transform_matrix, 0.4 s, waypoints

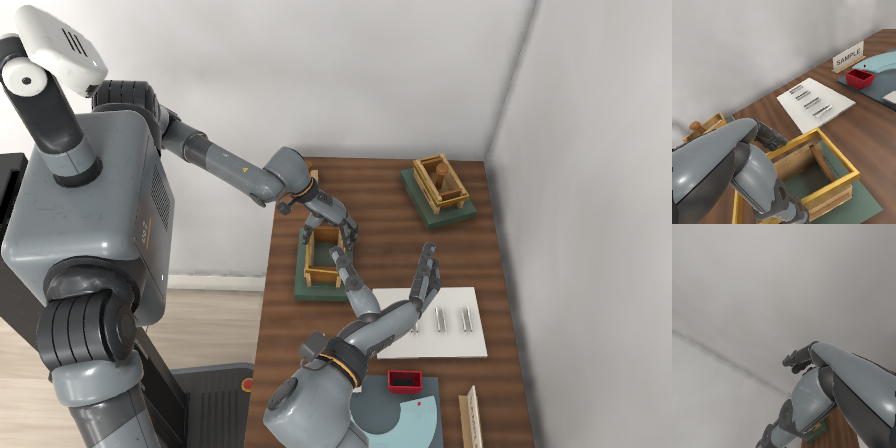R 467 -193 1443, 5 100 3, 99 -5 -10, 96, tips 17 -13 122, 29 106 123, 6 107 125, -18 107 121. L 424 164 981, -11 -17 -98, -99 13 9, 86, tips 17 3 124, 28 -99 126, 6 -99 125, -14 -43 56. Camera 364 -571 2024, 7 60 -80, 99 -11 0
right matrix: 0.101 0.993 0.055 0.467 -0.035 -0.051 0.998 -0.193 0.994 -0.102 0.030 1.443; gripper: 0.096; thumb: 0.017 -0.013 0.122; index: 0.029 0.106 0.123; middle: 0.006 0.107 0.125; ring: -0.018 0.107 0.121
left matrix: -0.117 -0.987 -0.109 0.424 -0.976 0.134 -0.172 0.164 0.185 0.087 -0.979 0.981; gripper: 0.086; thumb: 0.017 0.003 0.124; index: 0.028 -0.099 0.126; middle: 0.006 -0.099 0.125; ring: -0.014 -0.043 0.056

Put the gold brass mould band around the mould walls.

right matrix: 0.100 0.994 0.054 0.467 -0.035 -0.051 0.998 -0.193 0.994 -0.102 0.030 1.443
left matrix: -0.116 -0.986 -0.116 0.424 -0.977 0.135 -0.167 0.162 0.180 0.094 -0.979 0.973; gripper: 0.072; thumb: 0.021 -0.036 0.122; index: 0.028 -0.085 0.129; middle: 0.005 -0.079 0.124; ring: -0.013 -0.042 0.056
